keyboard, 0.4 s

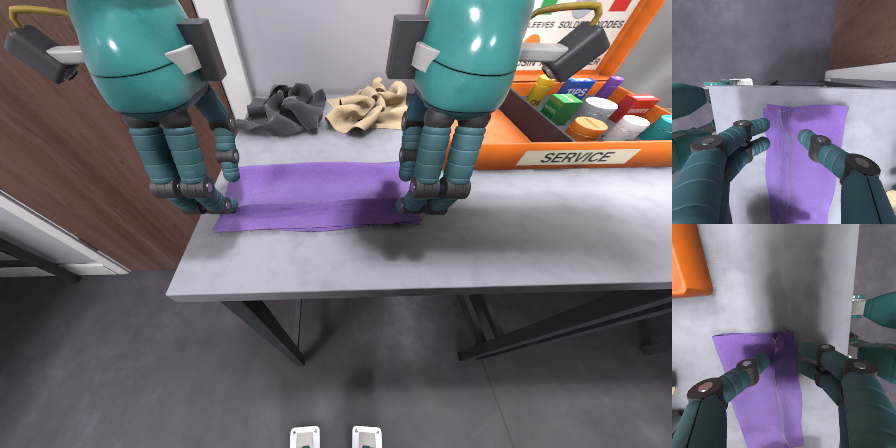R 81 162 179, 0 100 1, -1 1 -100, 30, tips 0 -24 145, 12 23 147, -12 23 147. L -121 164 181, 0 100 0, 1 0 100, 30, tips 0 24 145, 12 -23 147, -12 -23 147. Base. Head 0 52. Camera 213, 0 79 61, 100 0 0

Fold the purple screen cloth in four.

R> r17 L> r17
